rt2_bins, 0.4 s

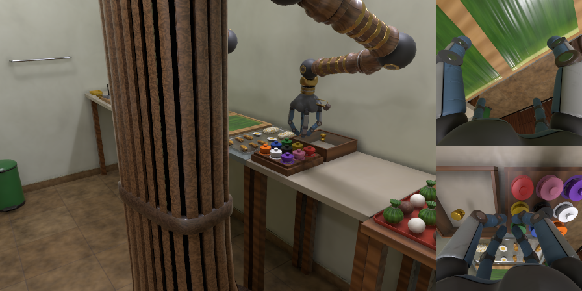R 629 9 117, 3 6 -100, -58 82 3, 23, tips 0 -21 178, 20 0 177, 0 21 178, -21 1 178. L 616 736 164, 0 0 -100, 0 -100 0, 195, tips 0 110 179, 110 0 179, 0 -110 179, -110 0 179. Base. Camera -667 -751 581, 67 67 -34, 70 -71 -2

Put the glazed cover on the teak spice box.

0 198 116 137 122 131 128 199 128 125 128 131 128 128 128 130 128 126 128 128 128 128 128 128 128 128 0 128 128 128 128 128 128 128 128 128 128 128 128 128 128 128
